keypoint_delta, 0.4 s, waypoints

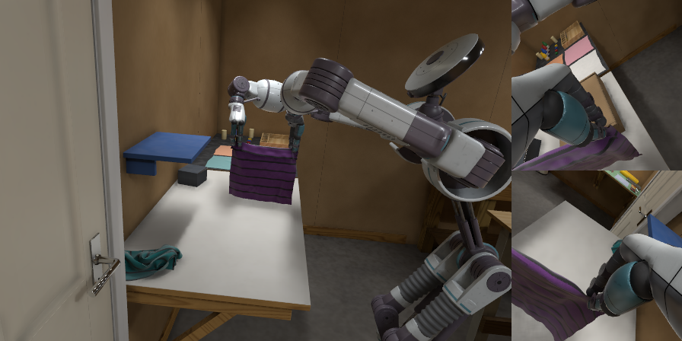R -52 387 1533, 1 100 0, -7 0 -100, 0, tips 21 46 155, 31 63 155, 5 58 153. L 199 389 1517, 0 100 -1, -7 -1 -100, 0, tips 21 -47 154, 30 -64 155, 6 -59 154. Base. Camera 1509, 2 32 95, 100 -7 0

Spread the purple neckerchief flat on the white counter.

R500521489498499498498499498t504535485i497478491m501492496 L500518491497500496498501496t504467486i499522490m501508495 B500500500
